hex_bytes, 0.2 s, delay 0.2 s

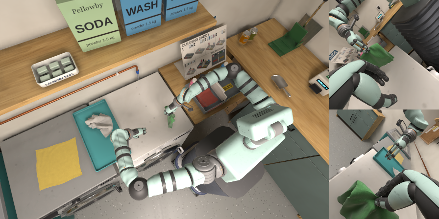R 77 1055 412, -2 100 -1, -91 -2 -41, 0, tips 12 31 105, 18 41 105, 4 41 106. L -100 1077 280, 7 100 5, -82 9 -56, 30, tips 13 -18 104, 18 -60 105, 3 -61 105. Base. Camera 1234, 4 92 39, 100 -4 0

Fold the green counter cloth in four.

8158E98697F97FB786FE98008008008008008008008008007FE8088038008008009FE800800800800800800800800800800800800
